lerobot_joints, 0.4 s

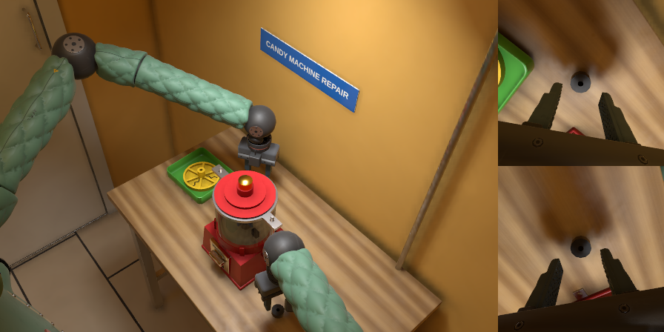R joints 114 51 -116 126 98 -76 -4, 615 -199 70, 0 0 -100, -96 27 0, 50. L joints 112 33 -120 94 108 -72 86, 840 147 71, 0 0 -100, 54 -84 0, 48. Torso joints 440. Base. Camera 206 -578 1121, 44 53 -73, 77 -63 1
{"right_j1.pos": 113.8, "right_j2.pos": 51.3, "right_j3.pos": -116.0, "right_j4.pos": 126.2, "right_j5.pos": 97.5, "right_j6.pos": -75.8, "right_j7.pos": -3.8, "right_grip.pos": 45, "left_j1.pos": 112.3, "left_j2.pos": 32.7, "left_j3.pos": -120.3, "left_j4.pos": 93.7, "left_j5.pos": 107.7, "left_j6.pos": -71.5, "left_j7.pos": 85.8, "left_grip.pos": 44, "t1.pos": 439.9, "forward.pos": 0.0, "left.pos": 0.0, "turn_left.pos": 0.0}

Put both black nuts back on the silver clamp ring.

{"right_j1.pos": 111.8, "right_j2.pos": 51.3, "right_j3.pos": -116.7, "right_j4.pos": 126.3, "right_j5.pos": 95.2, "right_j6.pos": -74.6, "right_j7.pos": -3.3, "right_grip.pos": 45, "left_j1.pos": 110.6, "left_j2.pos": 32.6, "left_j3.pos": -120.5, "left_j4.pos": 93.8, "left_j5.pos": 106.3, "left_j6.pos": -70.3, "left_j7.pos": 86.4, "left_grip.pos": 44, "t1.pos": 439.8, "forward.pos": 0.0, "left.pos": 0.0, "turn_left.pos": 0.0}
